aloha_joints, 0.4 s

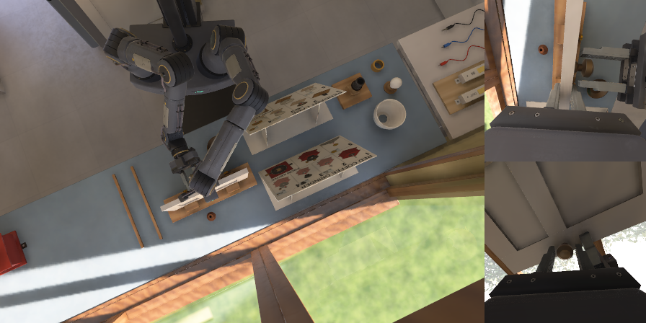R joints -58 77 -46 110 13 -70 -135, 593 43 242, 93 36 1, -34 87 34, 40. L joints 0 57 32 59 135 -81 144, 607 97 242, 0 -2 -100, -93 -36 0, 19. Torso joints 588. Base. Camera 689 228 1520, -14 0 -99, 5 100 0
[0.005, 0.989, 0.559, 1.024, 2.357, -1.409, 2.509, 0.17, -1.010, 1.338, -0.796, 1.919, 0.228, -1.214, -2.365, 0.36, 0.588, 0.000, 0.000, 0.000]

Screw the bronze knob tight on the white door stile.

[0.005, 0.989, 0.559, 1.024, 2.357, -1.408, 2.508, 0.00, -1.011, 1.337, -0.796, 1.919, 0.229, -1.213, -2.365, 0.00, 0.588, 0.000, 0.000, 0.000]
